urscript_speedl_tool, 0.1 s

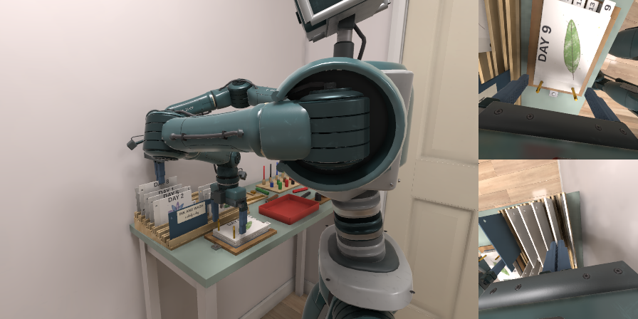R -275 289 942, 1 100 0, -74 0 67, 2. L -37 389 808, 0 100 0, 71 0 -70, 110. Base. Camera 452, 0 23 97, 100 1 0

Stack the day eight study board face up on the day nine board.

speedl(in_tool([-0.008, -0.007, -0.196, 0.00, 0.00, 0.00]), a=5) # right
rq_move(255) # right
speedl(in_tool([-0.026, -0.067, -0.192, 0.77, -0.02, -0.09]), a=5) # left
rq_move(0) # left
set_base([0.000, 0.000, 0.00])
